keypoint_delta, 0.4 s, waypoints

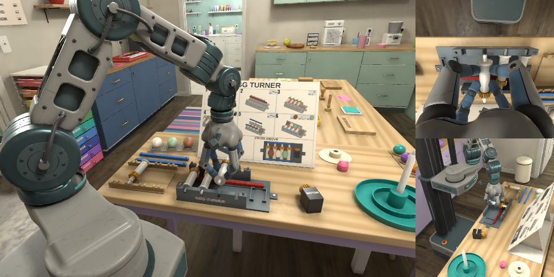R 26 404 606, -1 100 0, -52 0 86, 30, tips 0 -25 156, 25 0 156, 0 25 157, -25 0 157. Base. Camera 493, -2 44 90, 100 4 0

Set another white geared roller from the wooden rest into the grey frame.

R499503500492500513508500488t500511495i481500490m500481490r520500490 B500500500
